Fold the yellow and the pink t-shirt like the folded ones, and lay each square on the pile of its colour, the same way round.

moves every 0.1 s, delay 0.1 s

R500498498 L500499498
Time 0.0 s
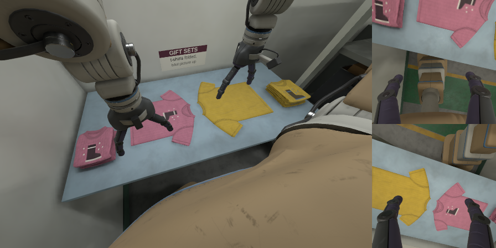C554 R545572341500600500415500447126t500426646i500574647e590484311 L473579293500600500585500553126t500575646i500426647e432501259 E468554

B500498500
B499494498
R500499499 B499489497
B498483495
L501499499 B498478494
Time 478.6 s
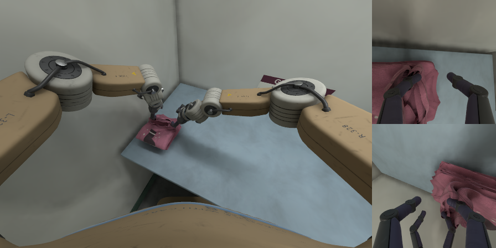C552 R487626361456573553463539416053t500465646i500534646e565550304 L462626372486588546537462585052t500535646i500466647e438538305 E500552

hold
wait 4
R501500499501500500500 L500500499501500500500
R501502500 L501502500
R501503501501500499500 L501503500501500500500
R501502501501500499500 L501503501501500499500
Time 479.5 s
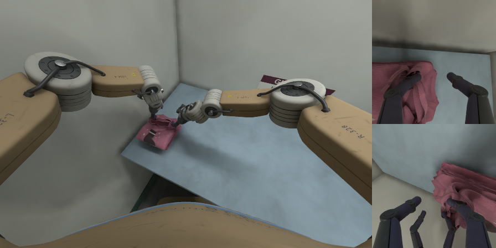C552 R487627361456572554463540416053t500465646i500534646e565551304 L462627372487587547537461584052t500535646i500466647e438538305 E500552

R502502501502500499500 L501502501502500499500
R502502501 L501501501
R502501502 L501501501
R502501502501500500500 L502501502501500499500
R502500503502500499500 L502500502502500499500
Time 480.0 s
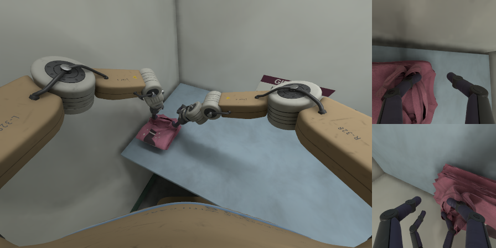C552 R488629363457572555463542417053t500465646i500534646e564552303 L462629374487587548537459583052t500535646i500466647e439540305 E500552

R502500503503500499500 L502500502503500499500
R503499503504500499500 L502500502504500499500
R503500504503501499500 L501500503504500499500
R503500504503501498500 L502499504503500498500
R503499505503500498500 L502499505503500498500
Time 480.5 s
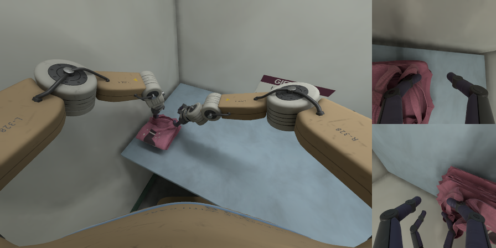C552 R489630365459570559464547419052t500465646i500534646e563553303 L464630376490584553536453581052t500535646i500466647e438542305 E500552

R503499505503500499500 L503499505503500499500
R503499506503500499500 L503499505503501499500
R504499506504500499500 L503499505503501499500
R504498505503500499500 L503499505503500499500
R503499502502500499500 L502499502502500499500
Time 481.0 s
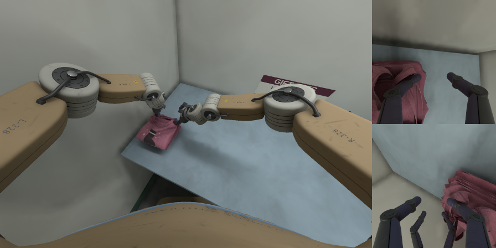C552 R491630369460567562465552422052t500465646i500534646e563554303 L465630380492582557535449578052t500535646i500466647e439543305 E500552

hold
R500498499 L500498498
hold
hold
hold
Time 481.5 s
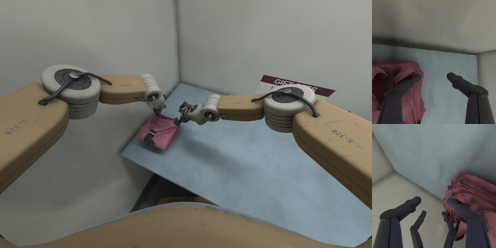C552 R491630370461567564465553423052t500465646i500534646e563554303 L466630381492581558535447578052t500535646i500466647e439544305 E500552

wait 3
R501499500 L501499500501500500500
R502500502501500499500 L502500502502500500500
R503500503502500499500 L502500503502500499500
R503500503 L502499503502500499500
R503500504502500500500 L502499503502500499500
R503500504502500499500 L502499503
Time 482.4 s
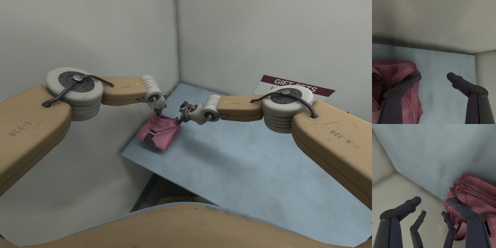C552 R492631372462566565466555424052t500465646i500534646e562555303 L466631383493580560534445576052t500535646i500466647e440545304 E500552

R503499503502500499500 L502499503502500499500
R503498503502500499500 L502499503
R503498504502500499500 L502499504502500499500
R503498505503500499500 L502498504503500499500e504510499
R503499504503500499500 L502498503503500499500e502511499
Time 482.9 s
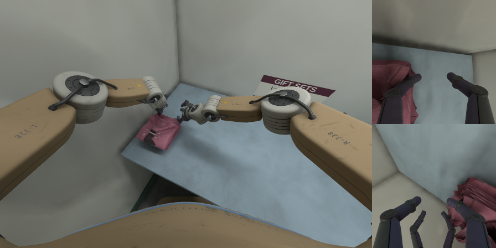C552 R493631375463564567467558426052t500465646i500534646e561556302 L468631386495578563533442574052t500535646i500466647e442548304 E500552

R503498504503500499500 L502499503503500499500e504509498
R503498505503500499500 L503498504503500499500
R503498505503500499500 L503498504503500499500
R503498505502500499500 L502498504503500499500
R504498505502500499500 L503498505503500499500
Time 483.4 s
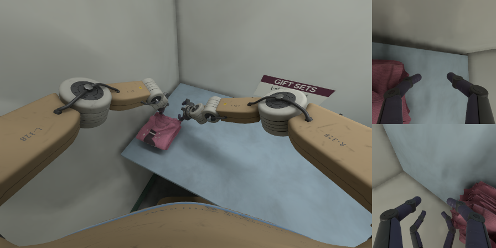C552 R495631378464561570468562429052t500465646i500534646e560557302 L469631389496575566532438572052t500535646i500466647e443551303 E500552

R504498505503500499500 L503498505503500499500
R504498505503500499500 L503498504503500498500
L501498502
R501498500
hold
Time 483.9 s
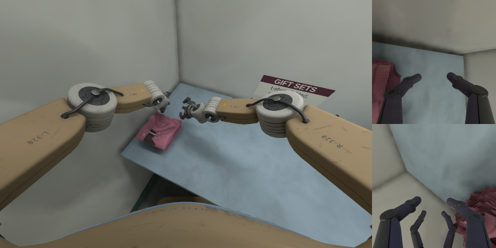C552 R496631381465559572469566431052t500465646i500534646e560558301 L471631392497572569531434569052t500535646i500466647e445553302 E500552

hold
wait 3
L499497496
hold
hold
hold
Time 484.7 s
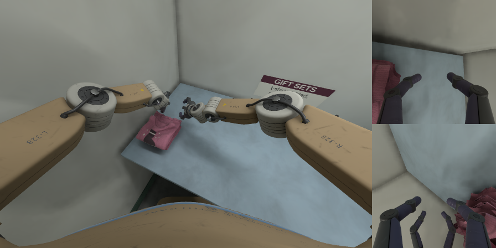C552 R496631381465559572469566431052t500465646i500534646e559558301 L471631392497572570531434569052t500535646i500466647e445553302 E500552

R501494498t500505500i500495500 L499493497t500495500i500505500
R500489498 L499489497499500501500
R500486497t500505500 L499486497t500495500i500505500
R500487496499500500500i500497500 L500487496t500494499i500508499
R500488497t500508498i500488498 L499488495t500499500i500501500
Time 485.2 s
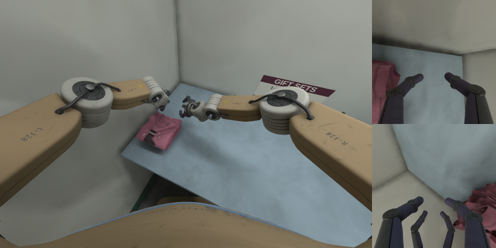C552 R496627381465559572469565431043t500471646i500530646e561555302 L471627392497572569531435569042t500530646i500471647e444550303 E500552

R499490497499500501500t500503500i500497500 L498489495499500500500
R499490495497500501500t500498501i500501501 L497489495497500501500t500501500i500498500
R499489494495500502500t500496501 L498489494495500502500i500499500
R498489492494500503500 L498489491494500503500
R497489490494500503500 L496489489494500503500
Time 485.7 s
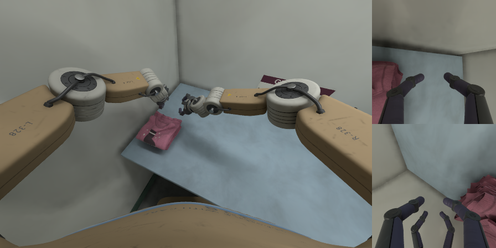C552 R495622379463563568467560427039t500472646i500527647e564550304 L470622390495576564533440573040t500528646i500472646e443544304 E500552

R495489488494500502500 L494488487494500503500
R495490487495500502500e501490501 L494489486494500502500
R494490485495500503500 L494490485494500502500
R494491484494500503500 L493491484494500503500
R494492484494500502500 L493492483494500503500
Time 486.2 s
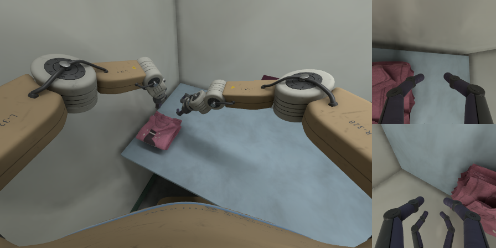C552 R493618373460567562465551422040t500471646i500527647e565546305 L467618384492582557535449578040t500528646i500472646e441539305 E500552

R494493484494500502500 L493493483494499503500
R494495485494500503500 L493495484494499503500
R494496485494500503500 L494496484494500503500
R494498485494500502500 L494497485494500502500
R494499485494500502500 L494498484494500502500
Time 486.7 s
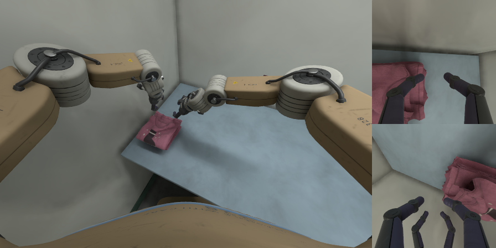C552 R489616364457572554462540416040t500471646i500527647e567544305 L463615375487587547537460584040t500528646i500472646e438534305 E500552

R494500485494500503500 L493500484494500503500
R494501484494500503500 L494501484494500503500
R494503484494499503500 L494502484493500503500
R494504484494499503500 L493503483493500503500
R493504483494500503500 L493504483494500503500
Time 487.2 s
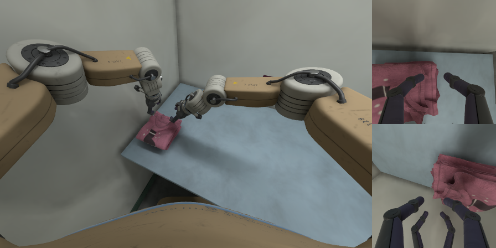C552 R486617357453575546461530413040t500471646i500527647e567544305 L460617368483591538539471587040t500528646i500472646e438533305 E500552

R493504483494500502500 L493505483494500503500
R493506483494500502500 L493507482494500503500
R494507484494500503500 L493507483494500503500
R496504489 L495504489
hold
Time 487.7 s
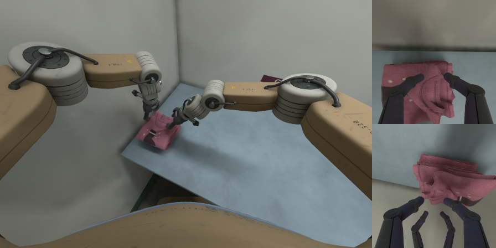C552 R482621349449577538459518410040t500471646i500527647e567548304 L456621360479594528540482590040t500528646i500472646e437534305 E500552

L500498497
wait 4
L500499499
hold
hold
L501499498
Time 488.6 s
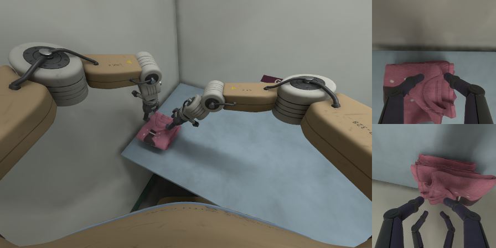C552 R482621349449577538460518410040t500471646i500527647e567548304 L456621360478594528540483590040t500528646i500472646e437534305 E500552

hold
hold
R501506498 L500505498
R501512498501500499500 L500511498501500499500
R501514498502500499500 L501513498502500499500
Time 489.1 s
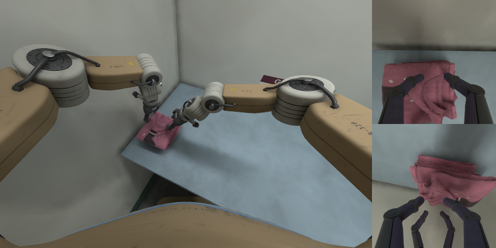C552 R482623349450577538460518410040t500471646i500527647e567549304 L456623360478594528540483590040t500528646i500472646e438535305 E500552

R501512499 L501512498502500499500
R502512499502500499500 L501510498502500499500
R502510499502500499500e496504499 L501509498502500499500
R502508499502500499500 L500508498502500499500
R501506499502500499500 L500506499502500499500
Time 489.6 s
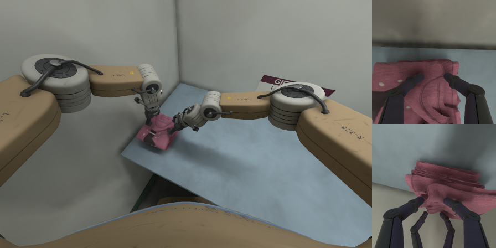C552 R482630349451577541460522411040t500471646i500527647e566552304 L457629360480593531540479589040t500528646i500472646e436539305 E500552

R501505499502500499500 L500504499502500499500
R501504499502500500500 L501504499502500500500
R501502500502500500500 L501503500502500500500
R502501501502500499500 L502501501502500499500
R502500502502500499500 L501500501502500499500
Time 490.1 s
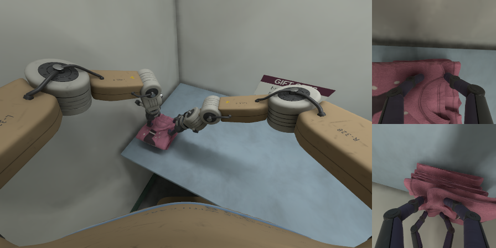C552 R483633349452576543460525412040t500471646i500527647e565554303 L457632360481592534540475588040t500528646i500472646e436541305 E500552

R502499503502500499500 L501499502502500499500
R502499503502500499500 L501498502502500499500
R502498503502500499500 L502498503502500499500
R502498503502500499500 L502498503502500499500
R502498504i500501499 L502498503502500499500
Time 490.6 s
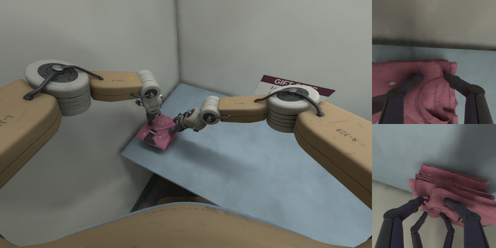C552 R484633352453576546461529413040t500471646i500528647e565554303 L458632363483591537539472588040t500528646i500472646e435541305 E500552

R502498504502500500500 L501498503502500499500
R502498504502500499500 L502498504
R503498504502500499500 L502498504502500500500
R502498504i500499500 L502498504502500500500
R502498502501500500500
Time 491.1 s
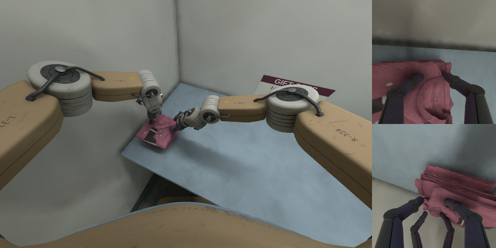C552 R485633355454575548462532413041t500471646i500529646e564554303 L459632366484590540539468587040t500528646i500472646e436542305 E500552

L500498500501500499500
Ri500499501
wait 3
Ri500499500
L500498498
hold
Ri500499500
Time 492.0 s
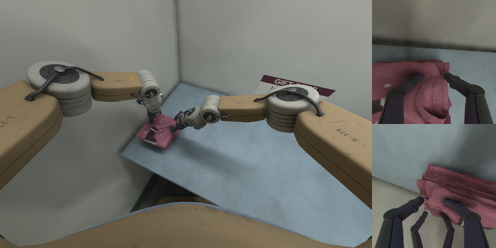C552 R485632355454574548462532413040t500471646i500528646e564554303 L459632366485590541538467586040t500528646i500472646e435542305 E500552

hold
Ri500499499
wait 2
R501499501501501500500 L501499500
R502499502502501499500 L502499502501500500500
R502498503502500499500 L503498503502500500500
R502498503 L502498504502500499500
R503498504502500499500 L502499504
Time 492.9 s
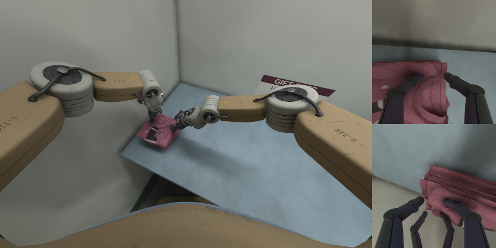C552 R485632357455574550461534414040t500471646i500528646e564554303 L460632368485589543538466586040t500528646i500472646e436543305 E500552

R503498504i500500501 L503499505501500499500
R503498504 L504498505502500500500
R503499504501500500500 L503498505502500500500
R503499504502500499500i500499500 L503498504502500499500
R503498504502500499500 L502498504
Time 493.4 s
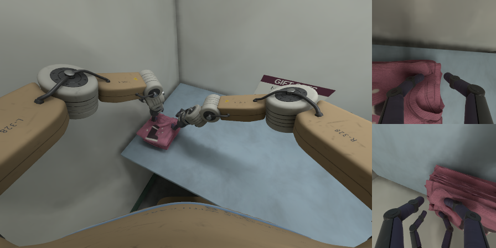C552 R487632359456573552462537415041t500471646i500528647e564554303 L462632371486588544538463585040t500528646i500472646e439544305 E500552

R502498503502500499500 L502499503502500499500
R502498502 L502499502
R501498501501500500500 L501498501
Ri500499499
hold
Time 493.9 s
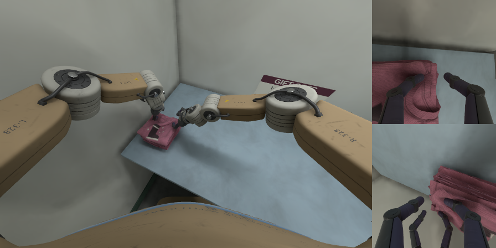C552 R487632361456572553462539416040t500471646i500528647e564554303 L463632373487588546538461584040t500528646i500472646e440544305 E500552

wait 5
L500500498
Ri500500501 L500501498
R501499499 L500502498
L500501499
L500500499501500500500
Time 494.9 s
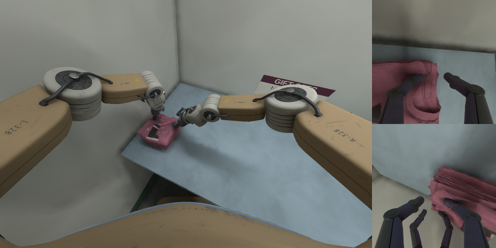C552 R487632361456572553462539416040t500471646i500528647e564554303 L463633373487588546538461584040t500528646i500472646e440545305 E500552

L501499500
R501498500 L501499501501500499500
L501498502501500499500
R501499500 L501498503502500499500
Ri500501499 L502499503
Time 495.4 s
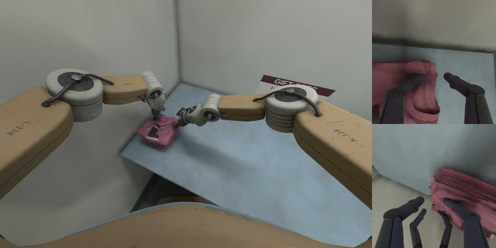C552 R488632361456572553462539416040t500471646i500528647e564554303 L463633375487587547537460584040t500528646i500472646e441546305 E500552

R501499499 L502499504
L502498504501500500500
L502498502i500501501
hold
hold
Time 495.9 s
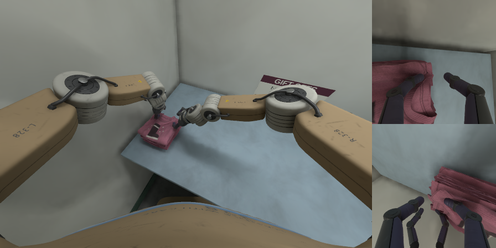C552 R488632362456572553462539416041t500471646i500528646e564554303 L464633377488587549537459583040t500528646i500471647e443547304 E500552

hold
Ri500500501
hold
Ri500499501 Li500501500
Ri500499500
hold
Li500501499
hold
hold
hold
hold
Li500499500
hold
hold
hold
Ri500501500 Li500500501
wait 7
Ri500500499
hold
hold
hold
hold
Ri500500501
hold
hold
hold
hold
hold
Li500500499
hold
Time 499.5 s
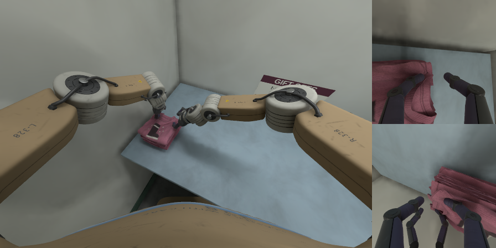C552 R488632362456572553462539416040t500471646i500528647e564554303 L464633377488586549537458583039t500528646i500472647e443547304 E500552

hold
hold
hold
Li500500501
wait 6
R501497499t500499500 L500498498t500502500i500498500
R501493498t500487500i500514500 L500494498t500514500i500484500
R501489498t500475500i500530499 L500489498t500525500i500469499
R500487498i500526499 L499486498i500467498
R500487498i500513499 L499486497i500474497
R500487498 L500487497i500485497
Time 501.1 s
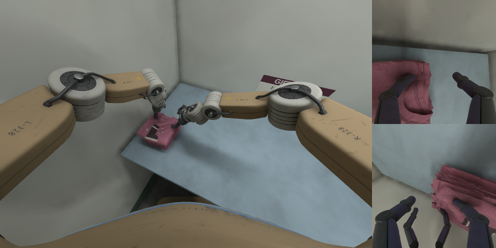C552 R488628361456572554462539416089t500448646i500553647e565551304 L464629377488586549537458583092t500552646i500443646e442544304 E500552

R500488498i500499500 L500486497i500502500
R502488497498500500500 L499487496499500501500i500510501
R502487495496501500500 L499486495497500501500i500511502
R504488493495501500500 L500486493495500502500i500507501
R505488491494500500500 L499486491495500502500
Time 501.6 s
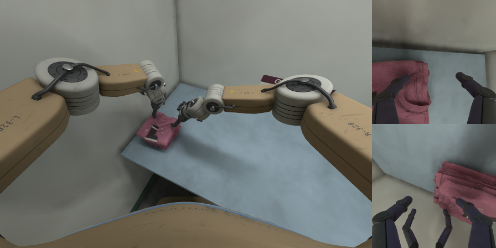C552 R488623360457574552462537415091t500446646i500553646e567548304 L464623376487587547538460584094t500554646i500443646e441540305 E500552

R506488488494500500500 L498486488495500502500
R507488486494501500500 L497486486495500502500
R508488484495501500500e510489501 L497486484495500502500
R509489482495500500500e510489501 L497487482495499503500
R511489480494500500500 L496486481496499503500
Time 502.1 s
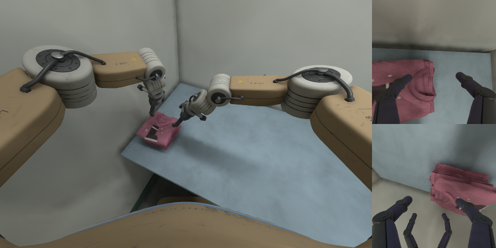C552 R492618354457578544461528412091t500446646i500553646e571543305 L463617371484591539539469587091t500554646i500446646e442534305 E500552

R512489478494500501500 L496486479495500502500
R512488477495501501500 L496486478495500502500e496486499
R512489475494501500500 L496487476495500502500e498485499
R513490474494500500500 L495486476495500502500e497483498
R513490475495500500500 L495487477495500502500e498483497
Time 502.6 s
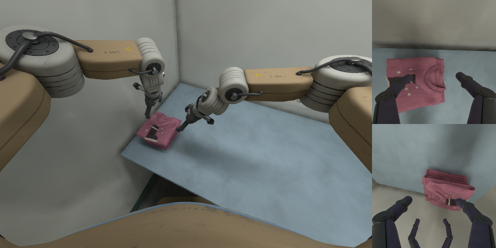C552 R498612343456582537459519411091t500446646i500553646e579538305 L461610360480593532540478589091t500554646i500446646e438527304 E500552

R508493483 L497491484
R503497493498500500500 L498496493
hold
hold
hold
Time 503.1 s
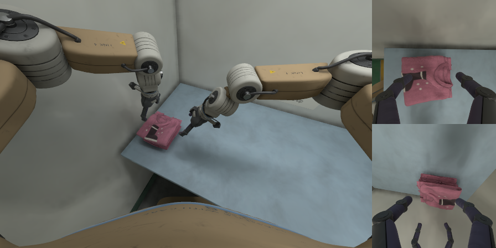C552 R502610336456584533459514410091t500446646i500553646e584536304 L460607354479594528540483590091t500554646i500446646e437522304 E500552

hold
R487502498500500501500t500512500i500487500 L496504494499500501500t500489500i500513500e502501500
R475506498499500502500 L491509491497500501500e501499500
R471508498498500503500i500488500 L488510490496500501500i500513500e499502501
R471508498498500504500t500504500i500489500 L488510490496500502500t500495500i500512500
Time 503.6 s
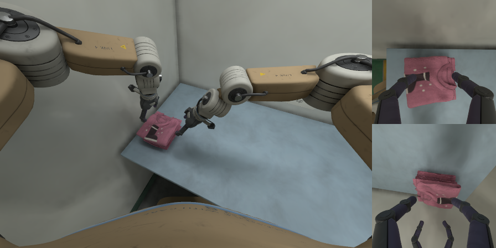C552 R495612336455583531459512410069t500457646i500543646e580537305 L458610352477594525540486590070t500544646i500457646e436521304 E500552

R473508497498499504500t500503500i500495500 L490511489496500502500t500496500i500505500
R475507497499499504500t500504500i500495500 L491510490497500502500t500495500i500505500
R477508498499500504500t500504500i500497500 L492510491497500501500t500496500
R480508498499500503500t500505500 L493510492496500501500t500495500
R484509498498500503500t500501500i500499500 L494510493496500502500t500499500i500501500
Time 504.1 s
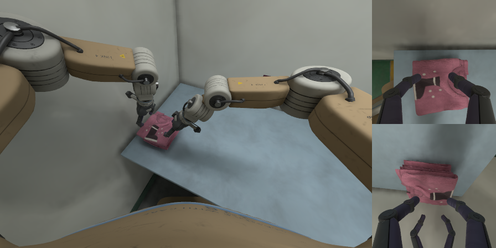C552 R481617335449581528459506409055t500462646i500534646e570544305 L453616348475595519541493591055t500538646i500466646e434524304 E500552

R487509499498500504500t500505499i500492499 L495510494496500502500t500495500i500508499
R492509499498500504500t500501500i500499500 L497510496497500502500t500498500i500501500
R495509498499500504500t500506499i500494499 L499510497497500501500t500495499i500506499
R498509498t500501500i500503500 L500510497498500501500t500500501i500497500
R500509499 L500510498t500501501i500497501
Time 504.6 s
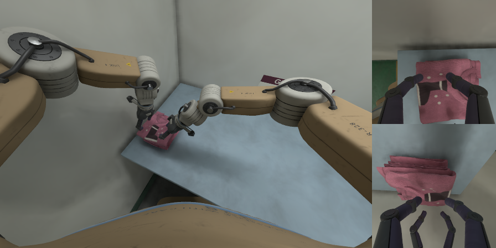C552 R476622335444579526459500409045t500468646i500529646e566550304 L451622346472595512541500591045t500532645i500471646e436529305 E500552

R501510499500500500500t500498501 L500510499
R501510499i500502501 L500510499
R500509499t500499500 L500510499
R500510498 L500510498
R501510498 L500510498
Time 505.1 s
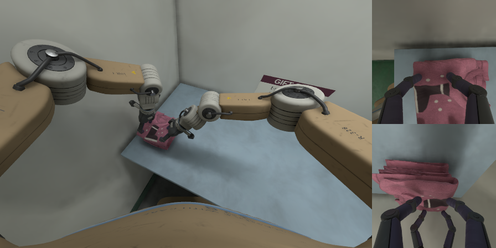C552 R476628335444579525459500409051t500466646i500533647e566553303 L451628346472595512541501591050t500534647i500467647e438533305 E500552

R501509499 L500509499
R501510499 L500510498
R500511499 L500510498
R500511499 L500510498
R501510499 L500509498
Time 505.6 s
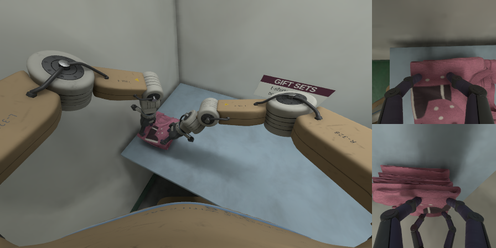C552 R476635335444579525459500409050t500466646i500533647e565558302 L451635346472595512541500591050t500534647i500467647e439538305 E500552

R501506498 L500505499
hold
Ri500501500
Lt500500499
R501503499i500502500
Ri500502501 Lt500501500i500501500
hold
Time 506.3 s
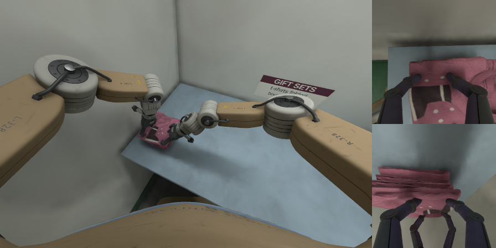C552 R475636336443578526459500409050t500466646i500532646e564559302 L451636347471595512541500591050t500533645i500466646e440539306 E500552

Rt500500501
Ri500502501
hold
Lt500501501
R501501499i500502501 L499500498i500502501
R501499498 L499498498
R500496498i500502501 L500495498
R500493498 L500493497
R500491498e499491502 L500491497t500501500
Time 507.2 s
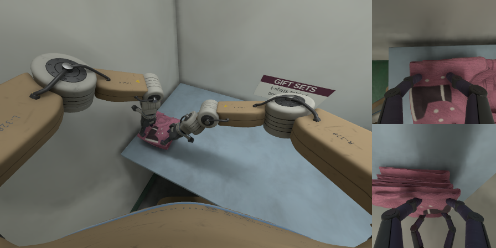C552 R476635335444578526459500409050t500467647i500533647e565558302 L451635346471595512541500591050t500534646i500467647e439538305 E500552

R501489497 L500489497
R501488497t500500499 L500488497t500499500i500499500
R501487497i500499499 L500487497t500499500
R502487497 L500486497
R503486496501500500500 L500486496501500499500
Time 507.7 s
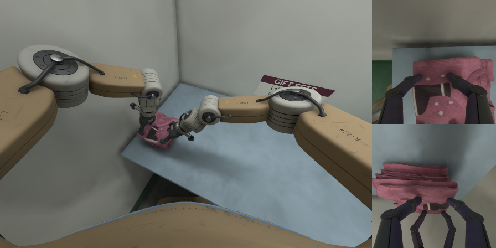C552 R476630335444579526459500409051t500467646i500534647e566555303 L451630345472595513541500591049t500534646i500468647e438535305 E500552

R505485494502500499500 L500485496
R507484491 L500484495501500500500
R511483490501500499500 L501483493501500500500e498485498
R513481489 L501481493502500499500
R514480487501500499500 L501480492
